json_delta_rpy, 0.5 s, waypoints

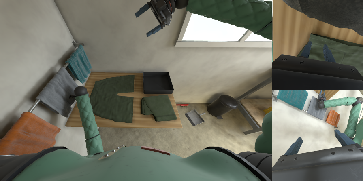R 684 -37 1452, -26 86 -44, -75 -47 -48, 110. L 564 471 858, 6 26 -96, 100 -2 5, 40. Base. Head 0 52. Camera 138 -2 1606, 61 0 -79, 0 -100 0

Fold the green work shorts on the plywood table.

{"right": {"position": {"x": -1.6, "y": 48.7, "z": -48.3}, "rotation": {"roll": 9.4, "pitch": 31.8, "yaw": -14.5}}, "left": {"position": {"x": -0.1, "y": 0.0, "z": 0.1}}, "base": {"forward": 0.1, "left": -0.2, "turn_left": 0.0}}
